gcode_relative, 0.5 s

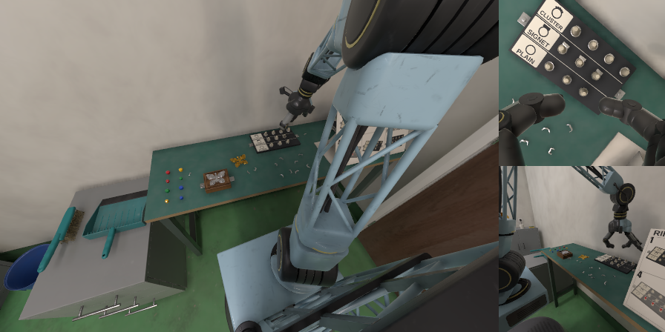R 581 -237 134, 25 8 -96, 50 -86 6, 39, tips 0 -32 158, 30 122 160, 0 30 160, -30 118 163. Camera 12 177 624, 60 -22 -77, -35 -94 0

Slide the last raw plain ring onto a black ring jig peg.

G91 G1 X2.8 Y9.3 Z8.0 A1.3 B-1.0 C-0.1 S40.1
M100 (index) 0.0 -1.5 1.3
